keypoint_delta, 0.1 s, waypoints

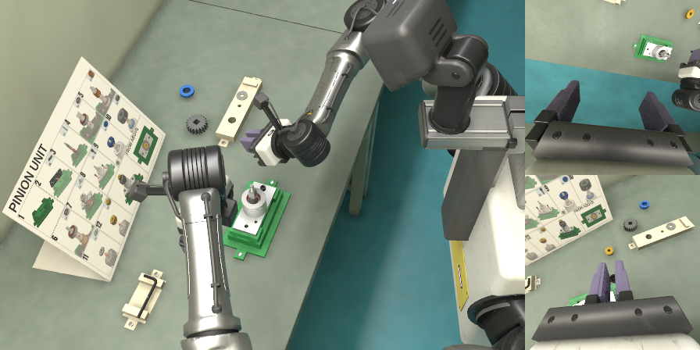R -98 1107 835, -70 54 47, 56 0 83, 12. L -143 886 500, -4 100 8, 34 -6 94, 94. Base. Camera 1285, -5 83 56, 100 6 0

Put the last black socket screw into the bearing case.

R492478408499500495483499478 L501500500 B500500500
